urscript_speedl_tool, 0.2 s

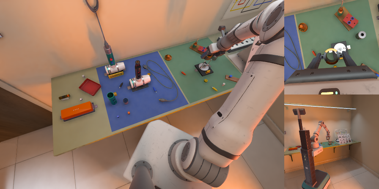R 427 579 579, -8 94 33, 97 0 23, 69. Base. Head 28 63. Camera 739, 0 89 45, 100 0 0

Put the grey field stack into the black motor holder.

speedl(in_tool([-0.006, 0.151, 0.111, 0.15, -0.02, -0.30]), a=5)
rq_move(117)
set_base([0.000, 0.000, 0.00])
set_head([0.00, 0.00])
